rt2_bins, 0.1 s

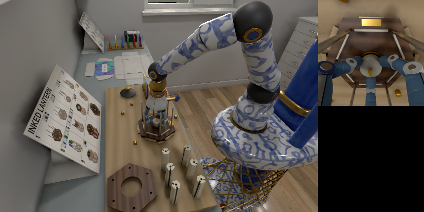R 464 -87 64, 0 1 -100, 46 89 1, 32, tips 0 -25 145, 21 11 146, -20 11 145. Base. Camera 584 487 639, -17 -75 -64, -98 19 3

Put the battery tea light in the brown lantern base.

0 128 128 126 128 128 128 224 128 128 128 128 128 128 128 128 128 128 128 128
